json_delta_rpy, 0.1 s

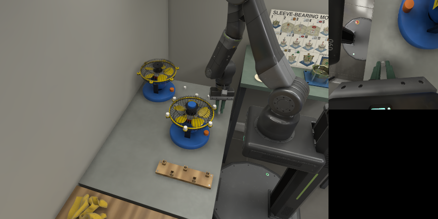R 302 -105 38, -5 20 -98, 97 26 1, 14. Base. Camera 287 779 862, 24 -68 -69, -95 -31 -2

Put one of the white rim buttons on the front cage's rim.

{"arm": {"position": {"x": 15.2, "y": -8.9, "z": 11.7}, "rotation": {"roll": 0.0, "pitch": 0.0, "yaw": -0.7}, "grip": 0.00}}
